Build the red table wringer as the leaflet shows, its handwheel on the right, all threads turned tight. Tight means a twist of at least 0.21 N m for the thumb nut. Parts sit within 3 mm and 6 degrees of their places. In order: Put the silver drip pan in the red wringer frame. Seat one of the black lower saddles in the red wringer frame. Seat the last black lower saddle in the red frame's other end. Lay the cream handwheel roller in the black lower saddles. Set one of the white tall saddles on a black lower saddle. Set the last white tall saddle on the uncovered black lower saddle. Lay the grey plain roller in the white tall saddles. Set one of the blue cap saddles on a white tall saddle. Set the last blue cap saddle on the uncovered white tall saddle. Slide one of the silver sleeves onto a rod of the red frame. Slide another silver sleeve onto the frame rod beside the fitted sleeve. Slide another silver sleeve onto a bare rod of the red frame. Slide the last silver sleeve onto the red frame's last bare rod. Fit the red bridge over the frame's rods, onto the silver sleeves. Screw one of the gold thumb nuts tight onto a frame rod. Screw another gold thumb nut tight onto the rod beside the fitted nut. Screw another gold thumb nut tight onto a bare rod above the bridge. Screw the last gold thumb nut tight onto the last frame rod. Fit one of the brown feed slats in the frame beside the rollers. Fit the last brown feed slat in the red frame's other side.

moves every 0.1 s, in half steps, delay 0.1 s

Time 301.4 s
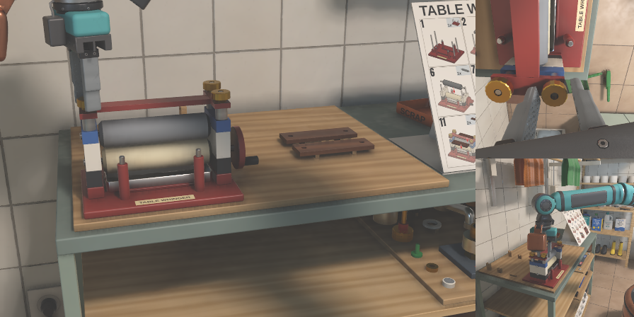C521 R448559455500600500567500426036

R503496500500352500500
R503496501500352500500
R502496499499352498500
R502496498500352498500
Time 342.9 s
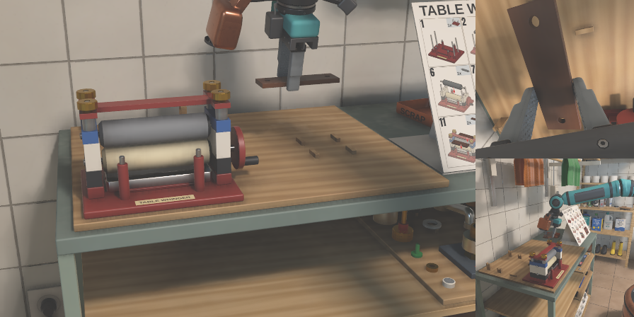C521 R517561506494597522525522406042

R410438397
R406446396
R405454393
R403458393
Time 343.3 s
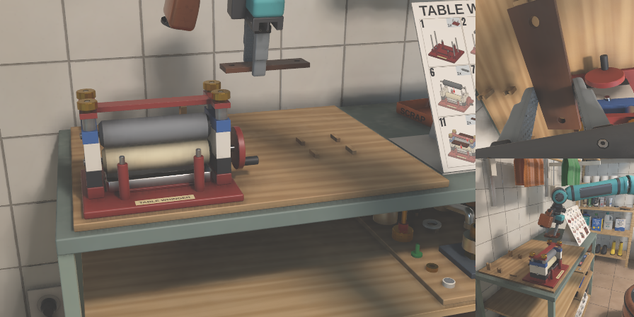C521 R502552490494597522525523406042

R403462391
R403468391
R402474388
R402482388
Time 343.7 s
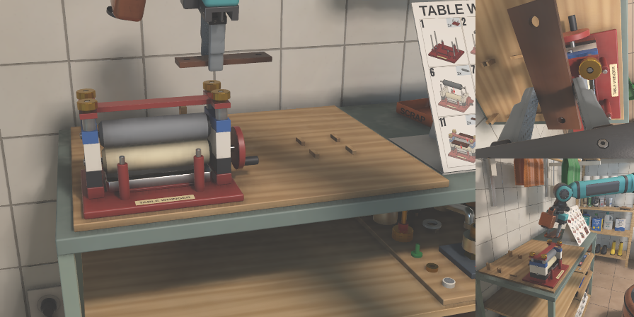C521 R486547472494597522525523406042

R402490388499502502500
R407506394
R429546419
R457588450
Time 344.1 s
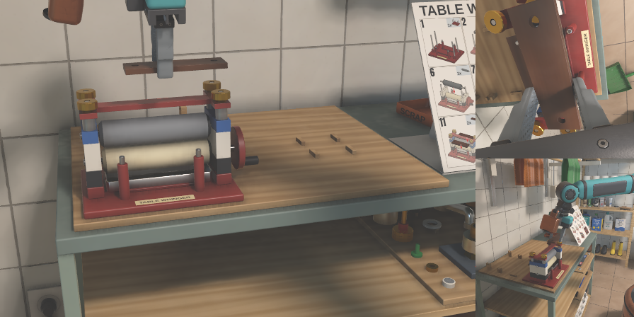C521 R470548456494597522525523406042

R483622477
R496634493
R499616504
R499588512
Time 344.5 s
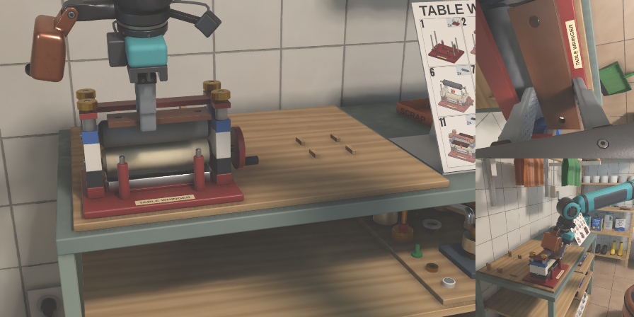C521 R468568453494597522524523406042

R499552512
hold
hold
hold
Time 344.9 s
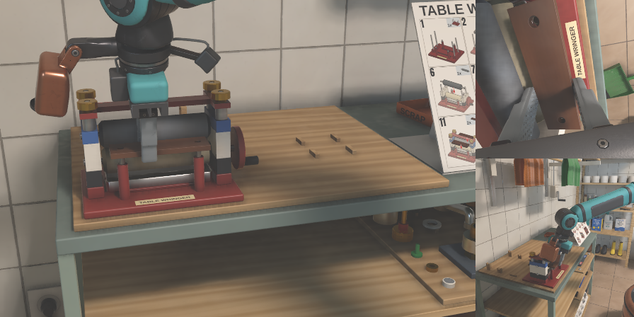C521 R467575455494597522524522406042

hold
hold
hold
R504496499
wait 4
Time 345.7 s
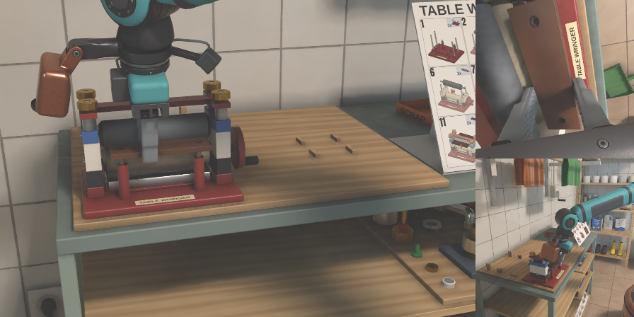C521 R468575455494597522524522406042

R502498499
R502504501
R502508501500498500500
R502510501
R502510499
R502510499
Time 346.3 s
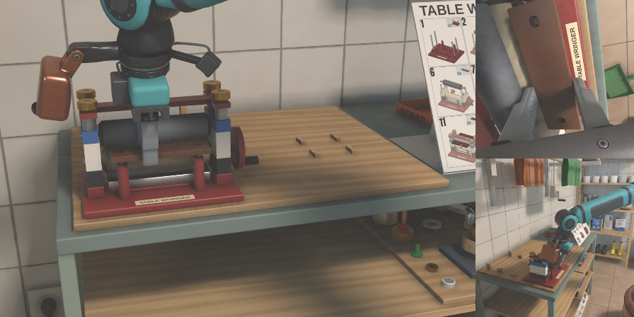C521 R468577455494597522525522406042

R502508499
hold
hold
hold
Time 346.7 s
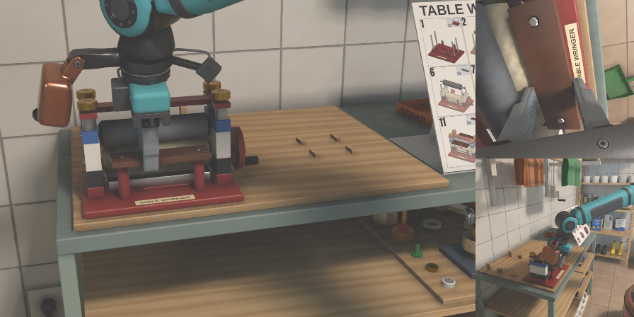C521 R468578455494597522525522406042

R502498499500500500507
hold
hold
hold
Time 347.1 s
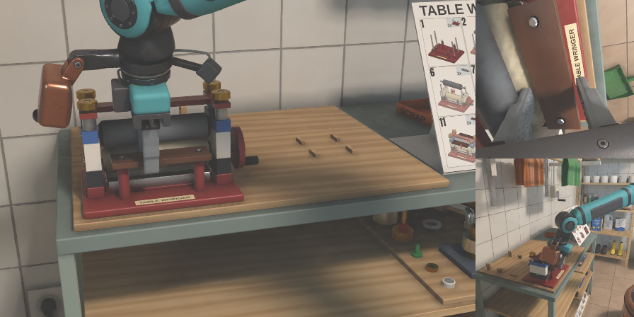C521 R468579455494597521525522406049

R501492498
R503476495
R505452491
R511422490
R520398495496500499500
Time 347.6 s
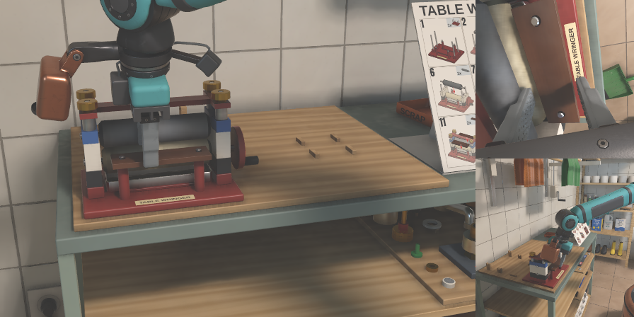C521 R468573454494597521525522406049

R536388504492500498500
R553386510486500496500
R568390516483500495500
R580394520479502494531
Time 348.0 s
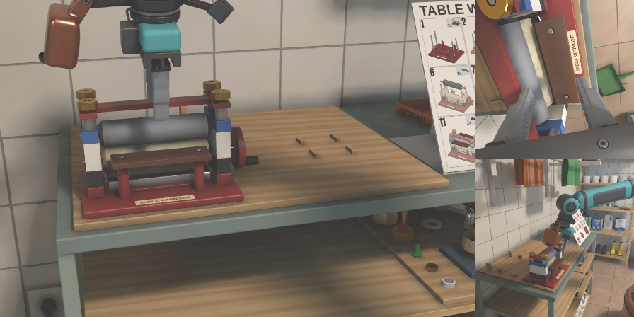C521 R475556455495599516526516405049

R585400521479500494500
R585410521479500492500
R574434518481500493500
R558460514485500494500
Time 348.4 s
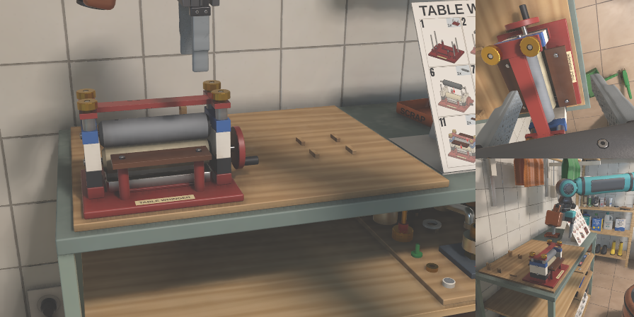C521 R488541459499600504526505404080

R537482508
hold
hold
hold
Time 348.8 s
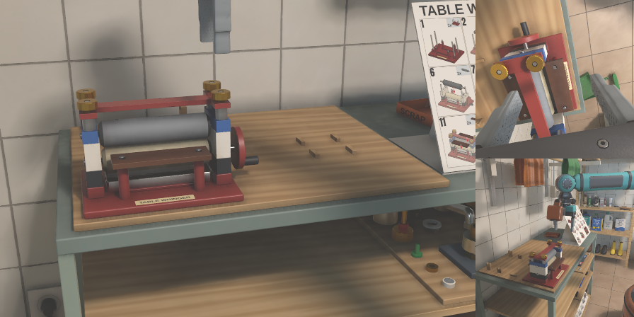C521 R492539460500600500526500403080

hold
hold
hold
hold
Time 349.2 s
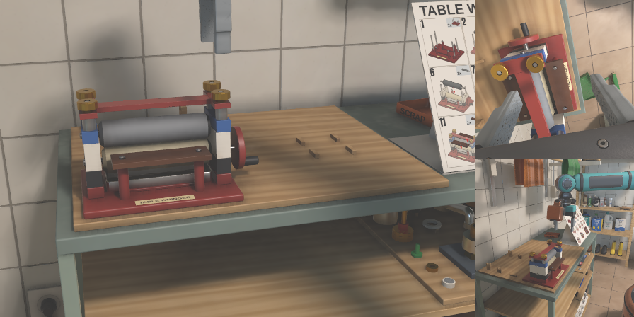C521 R492539460500600500526500403080

hold
hold
hold
hold
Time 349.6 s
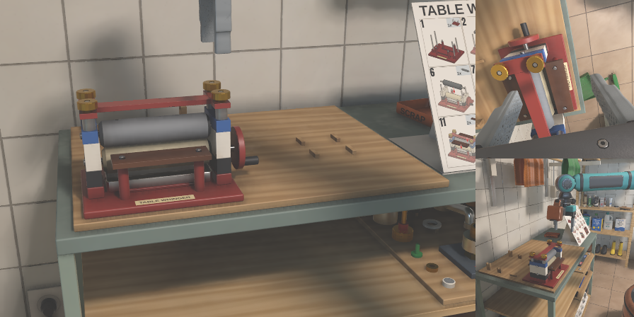C521 R492539460500600500526500403080

done
